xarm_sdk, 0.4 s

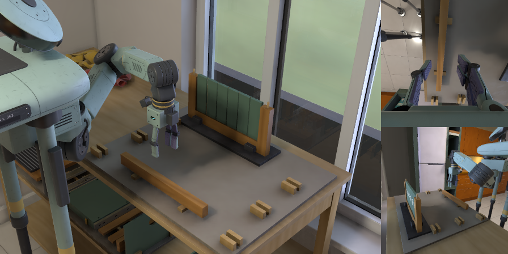R 456 -165 173, 1 3 -100, 100 8 2, 58. Base. Camera -414 -1135 1036, 61 60 -52, 71 -71 1
arm.set_servo_cartesian([456.0, -165.1, 172.6, 179.1, -1.7, 94.5])
arm.set_gripper_position(413)
base.move(0.0, 0.0, 0.0)

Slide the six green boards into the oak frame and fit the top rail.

arm.set_servo_cartesian([445.0, -165.8, 157.0, 180.1, -4.8, 89.9])
base.move(-0.1, 0.0, 0.0)
